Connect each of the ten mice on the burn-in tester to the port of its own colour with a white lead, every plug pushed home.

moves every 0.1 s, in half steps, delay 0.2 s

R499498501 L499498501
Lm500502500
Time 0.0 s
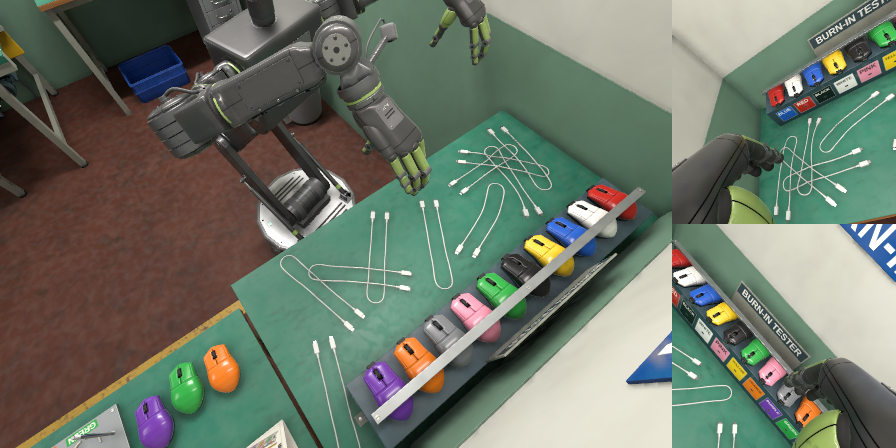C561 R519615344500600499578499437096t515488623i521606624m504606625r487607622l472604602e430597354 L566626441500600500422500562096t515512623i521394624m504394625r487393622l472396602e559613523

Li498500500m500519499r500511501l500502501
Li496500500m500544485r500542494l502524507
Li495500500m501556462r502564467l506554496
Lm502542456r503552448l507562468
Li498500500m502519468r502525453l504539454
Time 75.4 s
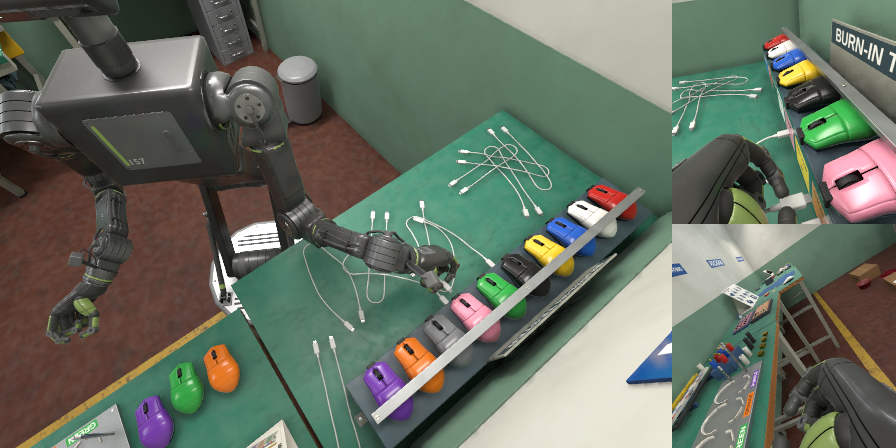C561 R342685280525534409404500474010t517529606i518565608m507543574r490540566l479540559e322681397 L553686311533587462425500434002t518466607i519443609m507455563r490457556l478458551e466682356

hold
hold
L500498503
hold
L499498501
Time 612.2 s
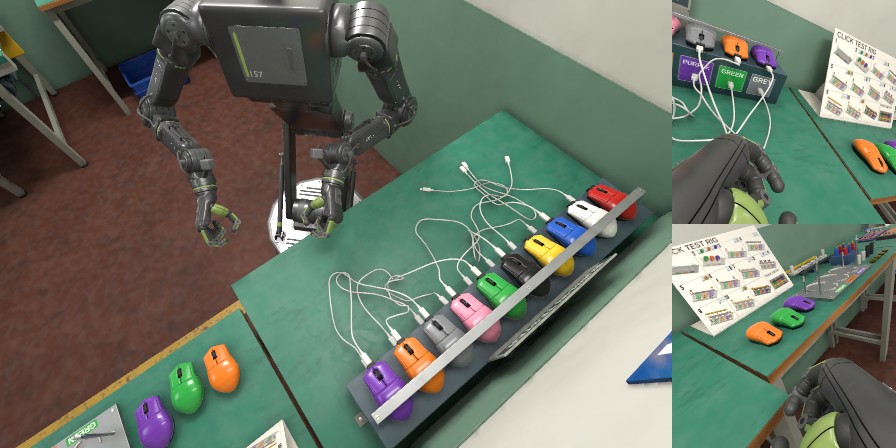C561 R420691347566564461448500414010t517529607i518565608m506543574r490540566l478539559e353670446 L468689350426550454447500585010t518471607i517436608m506457574r490459566l478461559e540681450

hold
hold
hold
L501498499
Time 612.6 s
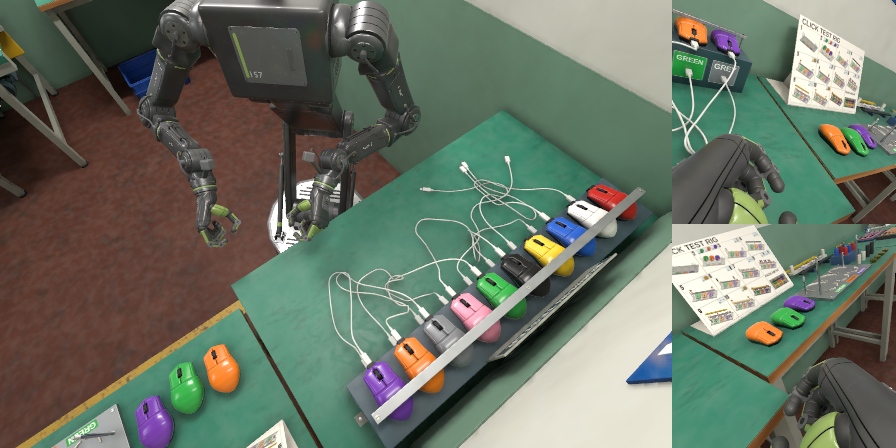C561 R420691347566564461448500414010t517529607i518565608m506543574r490540566l478539559e353670446 L460689349420547462457500590010t518471607i517436608m506457574r490459566l478461559e542682443

hold
R501500501
hold
hold
R501498501
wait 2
Le484504515
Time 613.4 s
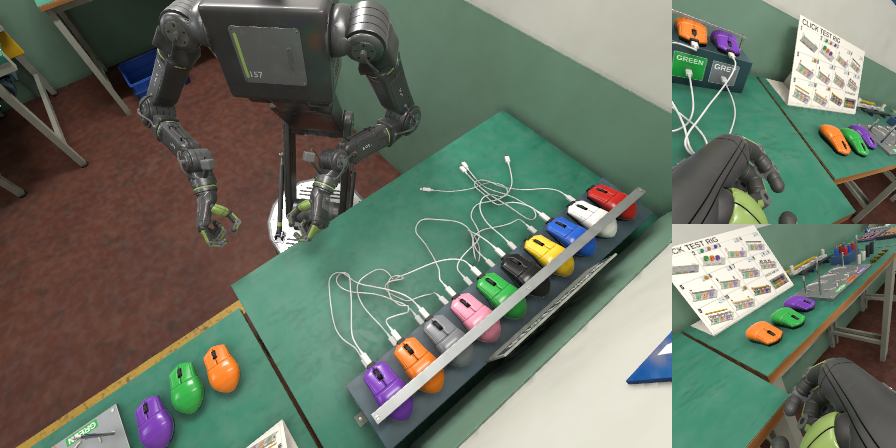C561 R420691347566564461448500414010t517529607i518565608m506543574r490540566l478539559e353670446 L460689349420547462457500590010t518471607i517436608m506457574r490459566l478461559e542682443

Le466508529
Le459508533
hold
Le486502509
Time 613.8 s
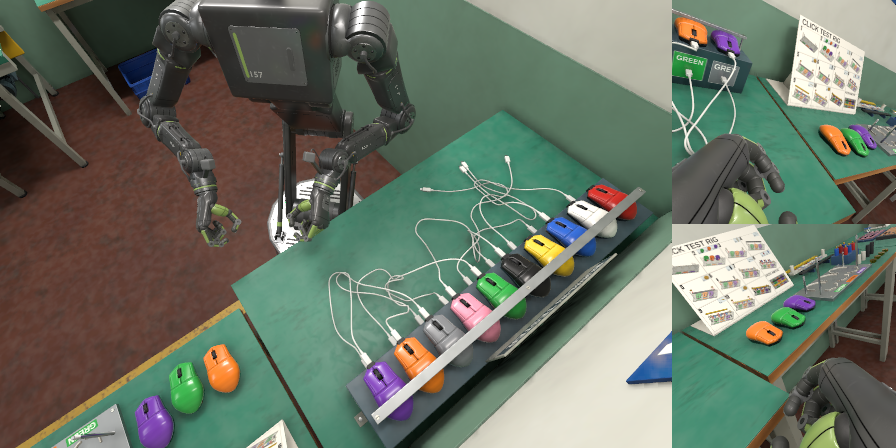C561 R420691347566564461449500414010t517529607i518565608m506543574r490540566l478539559e353670446 L460689349420547462457500590010t518471607i517436608m506457574r490459566l478461559e538683446

hold
hold
hold
B500501502
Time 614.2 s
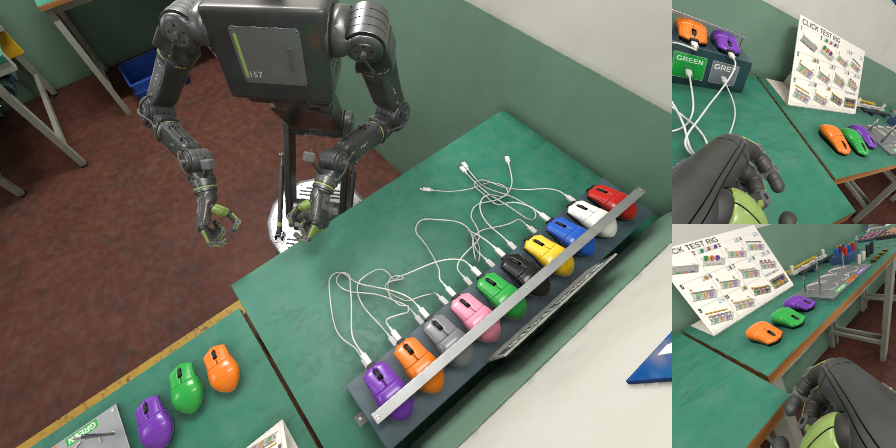C561 R420691347566564461448500414010t517529607i518565608m506543574r490540566l478539559e353670446 L460689349420547462457500590010t518471607i517436608m506457574r490459566l478461559e535683449

B500504508
R503498500 B500508518
B500512528
L506500500 B499516536
B499520544
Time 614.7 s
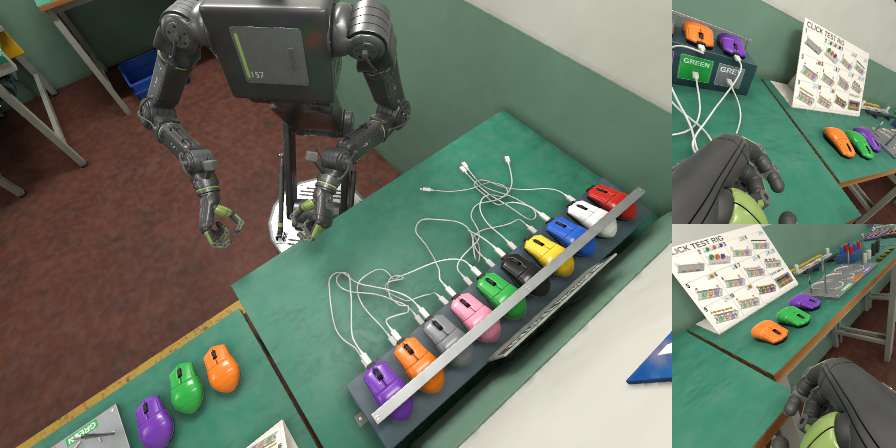C561 R424691346567564462451500413010t517529607i518565608m506543574r490540566l478539559e355670443 L464689349421547460455500589010t518471607i517436608m506457574r490459566l478461559e536683451

B499523551
B498526559
B498529565
B498532569
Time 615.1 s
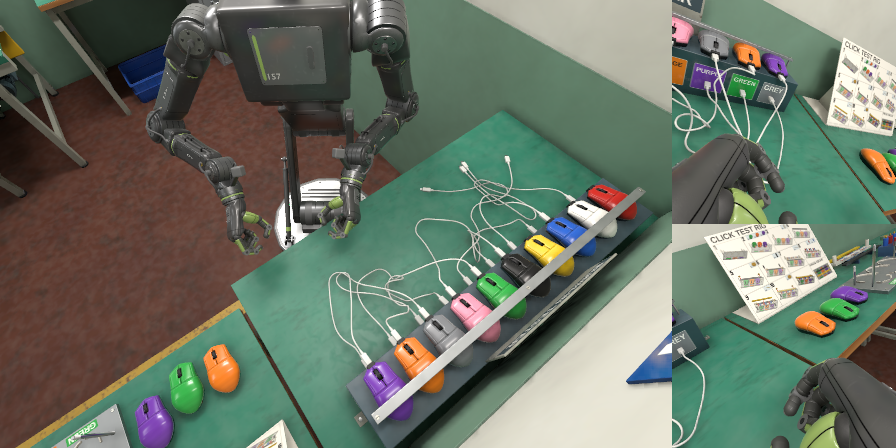C561 R443691342570564470461500408010t517529607i518565608m506543574r490540566l478539559e366671429 L482689349426547452446500584010t518471607i517436608m506457574r490459566l478461559e544683460

B497533573
B497534577
B497535579
B497536581
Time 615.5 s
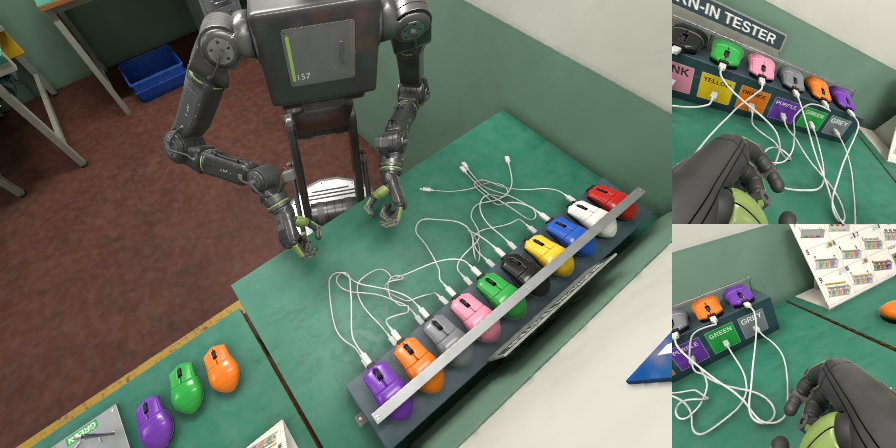C561 R484691341575564487483500401010t517529607i518565608m506543574r490540566l478539559e386671409 L521689357439547436428500569010t518471607i517436608m506457574r490459566l478461559e554683477

B497536581
B497535579
B497534575
B497533573
